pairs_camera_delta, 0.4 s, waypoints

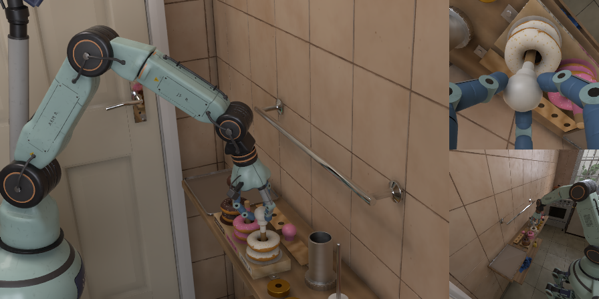R 89 152 1506, 27 85 45, -52 -27 81, 32, tips 0 -26 146, 20 11 146, -21 11 146. Base. Camera 903, -7 -91 -40

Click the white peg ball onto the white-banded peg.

position x=+1 y=+7 z=+3 grip=-16 thumb thumb_x=+0 thumb_y=+29 thumb_z=-16 index index_x=-33 index_y=-20 index_z=-24 middle middle_x=+33 middle_y=-19 middle_z=-23 | base forward=+0 left=+0 turn_left=+0.0
